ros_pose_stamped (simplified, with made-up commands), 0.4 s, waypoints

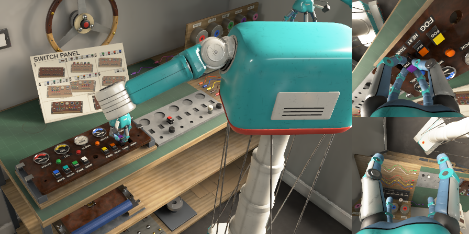R 387 -160 474, 0 0 -100, 0 100 0, 126, tips 0 -73 123, 72 0 123, 0 72 123, -72 0 123. L 150 563 105, 1 0 -100, -57 82 0, 13, tips 0 13 123, 19 0 123, 0 -13 123, -17 0 123. Base. Camera -996 509 1111, 78 -11 -62, -9 -99 6
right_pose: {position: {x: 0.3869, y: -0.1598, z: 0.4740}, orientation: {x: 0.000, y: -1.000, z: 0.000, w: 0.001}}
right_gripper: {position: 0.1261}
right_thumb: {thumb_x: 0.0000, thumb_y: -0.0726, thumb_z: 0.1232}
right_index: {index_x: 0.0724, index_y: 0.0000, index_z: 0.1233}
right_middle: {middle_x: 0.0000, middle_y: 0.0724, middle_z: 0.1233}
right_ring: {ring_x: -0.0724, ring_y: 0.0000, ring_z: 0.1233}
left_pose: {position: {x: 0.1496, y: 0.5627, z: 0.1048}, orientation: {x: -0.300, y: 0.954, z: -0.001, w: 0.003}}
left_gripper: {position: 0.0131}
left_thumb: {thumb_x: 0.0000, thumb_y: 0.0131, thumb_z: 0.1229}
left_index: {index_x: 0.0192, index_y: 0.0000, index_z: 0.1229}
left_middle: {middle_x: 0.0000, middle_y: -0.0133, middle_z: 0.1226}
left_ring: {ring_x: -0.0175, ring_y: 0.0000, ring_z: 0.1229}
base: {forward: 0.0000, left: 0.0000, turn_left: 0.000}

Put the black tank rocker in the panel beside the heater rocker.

right_pose: {position: {x: 0.3870, y: -0.1596, z: 0.4738}, orientation: {x: 0.000, y: -1.000, z: 0.000, w: 0.001}}
left_pose: {position: {x: 0.1492, y: 0.5628, z: 0.0979}, orientation: {x: -0.304, y: 0.953, z: -0.003, w: -0.001}}
left_gripper: {position: 0.0003}
left_thumb: {thumb_x: 0.0000, thumb_y: 0.0038, thumb_z: 0.1184}
left_index: {index_x: 0.0042, index_y: 0.0000, index_z: 0.1166}
left_middle: {middle_x: 0.0000, middle_y: 0.0010, middle_z: 0.1152}
left_ring: {ring_x: -0.0016, ring_y: 0.0000, ring_z: 0.1154}
base: {forward: 0.0000, left: 0.0000, turn_left: 0.001}
